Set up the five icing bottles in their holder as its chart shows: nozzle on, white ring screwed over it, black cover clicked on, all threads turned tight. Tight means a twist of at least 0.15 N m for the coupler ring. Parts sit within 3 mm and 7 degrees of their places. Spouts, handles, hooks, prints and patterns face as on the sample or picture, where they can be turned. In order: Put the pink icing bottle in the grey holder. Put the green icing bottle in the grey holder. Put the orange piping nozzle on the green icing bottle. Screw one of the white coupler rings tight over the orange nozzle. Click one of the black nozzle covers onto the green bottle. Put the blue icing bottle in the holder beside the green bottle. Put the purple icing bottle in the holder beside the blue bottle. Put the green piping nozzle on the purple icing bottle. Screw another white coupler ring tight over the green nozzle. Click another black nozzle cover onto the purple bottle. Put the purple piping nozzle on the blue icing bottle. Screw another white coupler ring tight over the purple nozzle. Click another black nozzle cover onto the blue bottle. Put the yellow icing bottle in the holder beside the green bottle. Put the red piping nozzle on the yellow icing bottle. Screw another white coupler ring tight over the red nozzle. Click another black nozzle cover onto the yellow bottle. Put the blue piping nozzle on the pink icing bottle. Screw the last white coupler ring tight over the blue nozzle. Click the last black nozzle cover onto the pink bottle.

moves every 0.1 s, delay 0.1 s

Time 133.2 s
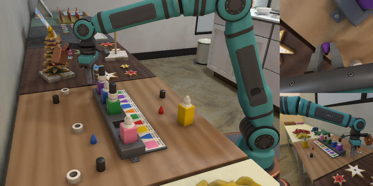C526 R445603488500600500484500401017

R511442478500477500500
R517446470500477500500
R521452462500478500500
R524458457500478500500
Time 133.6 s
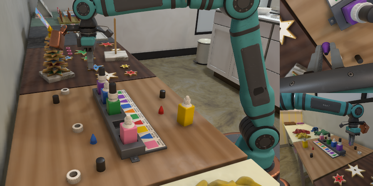C526 R449583481500600500512500401017

R526465452500477500500
R528472449500477500500
R529483447499477500500
R528494448499478500500
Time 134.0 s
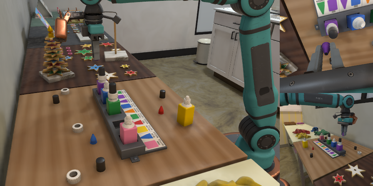C526 R459569462500600501543501410017

R525509456499478500500
R520521465500478499500
R514528478500480499500
R507529487500483500500
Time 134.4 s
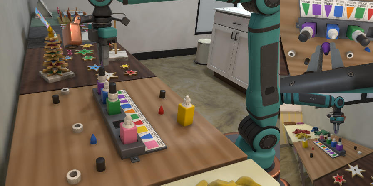C526 R467571448500600500565500424017

R504522495499487500500
R502515498499491500500
R501507500499495500500
hold
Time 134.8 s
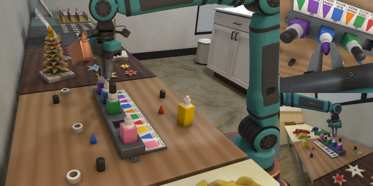C526 R469581444500600500578500437017

hold
hold
R501501501
R501505501
R501508501
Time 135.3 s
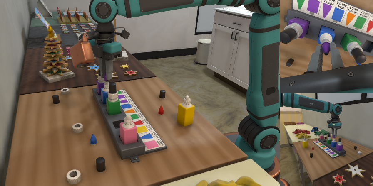C526 R469582444500600500579500438017

R501509500
R500507500
R500505500
R501503500
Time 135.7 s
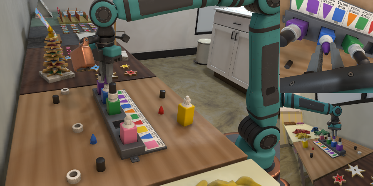C526 R469585444500600500579500438017

R501501500500500500517
hold
hold
hold
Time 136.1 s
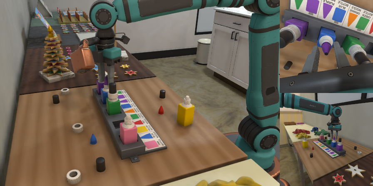C526 R469586444500600500579500438034

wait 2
R501494501500497500500
R501488501500494500500
R501479501500490500500
R500475501500487500500
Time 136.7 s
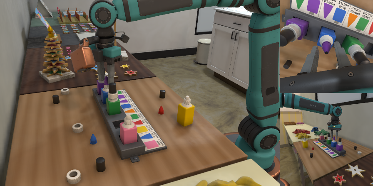C526 R469585444500600500581500441034

R494478504500483500500
R486485509500479500514
R474496517500477500500
R465504524500477500500
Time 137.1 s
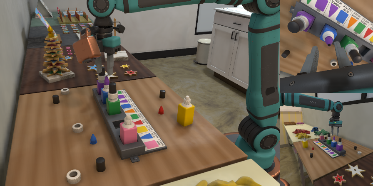C526 R466577446500600500591500459045

R457511529500478500500
R453517531500478500500
R452521531500477500500
R453523531500477501500
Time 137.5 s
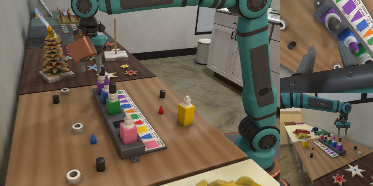C526 R449582456501600500600499491048

R454525531501477501500
R455526530501478501500
R458526527501478500500
R464525524500478500500
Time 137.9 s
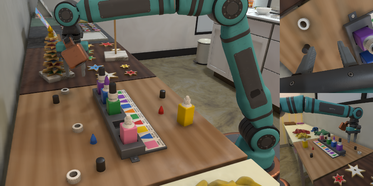C526 R434590466500600500599500517048

R472522518500480500500
R479519514500483501500
R487515508500487501500
R494510504500490501500
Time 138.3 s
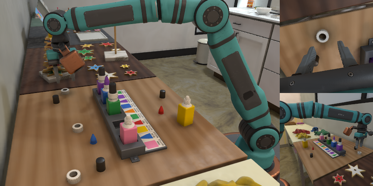C526 R422599474501600500591500541048

R499505501
hold
hold
hold
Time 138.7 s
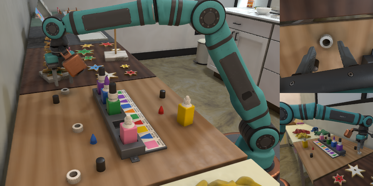C526 R420602475500600500587500549048

R500504499
R500510499
R500518500
R501521500
R502519500
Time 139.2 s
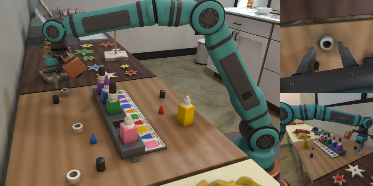C526 R420607475500600500587500549048

R501513499
hold
R501501500
hold
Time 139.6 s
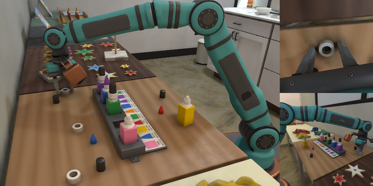C526 R420612475500600500587500549048

R501499500500500500474
hold
hold
hold
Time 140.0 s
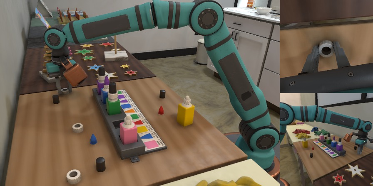C526 R420612475500600500587500549032

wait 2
R501494499500498500500
R501487499500495500500
R502475499500491500500
R503465499501489500500
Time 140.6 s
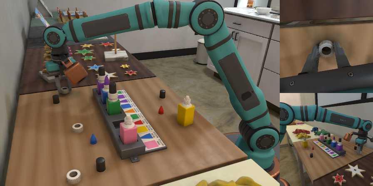C526 R420609475500600500585500552032

R509455495501486500500
R517450490500483500500
R527450483500480500500
R534455478500478500500
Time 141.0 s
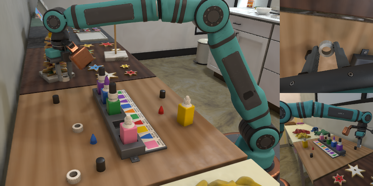C526 R423593473500600500573500568032

R540461474500478500500
R544466472500478500500
R547471471500478500500
R548476470500478500500
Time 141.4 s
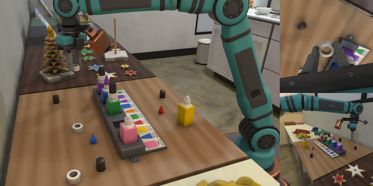C526 R438580463499600500551500586032

R549481469500478499500
R549485469500478499500
R547491470500479499500
R542496474500480500500
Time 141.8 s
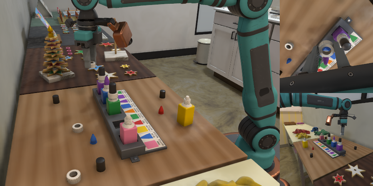C526 R456573452500600500525500597032

R534503479500483500500
R525508485500486500500
R515510491500489499500
R508509496499492499500
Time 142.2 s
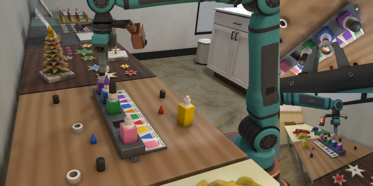C526 R468575445499600501504499600032

R503505499
hold
hold
R501503501
R501509501500499501500
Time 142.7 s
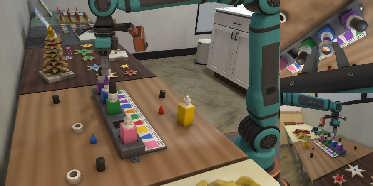C526 R469577444500600500499500600032

R501515501
R501517500
R501516500
R501514500
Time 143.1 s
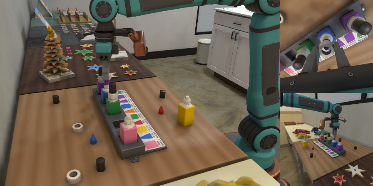C526 R469582444500600500498500600032

R501511500
R501508500500503500500
R501504500500516500500
R501501500500532500500
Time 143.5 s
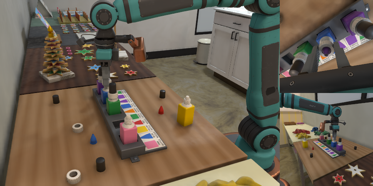C526 R469587444500600500499500600032

R501501500500548500500
R501501500500558499500
R501501500500564500500
R501501500500565500500
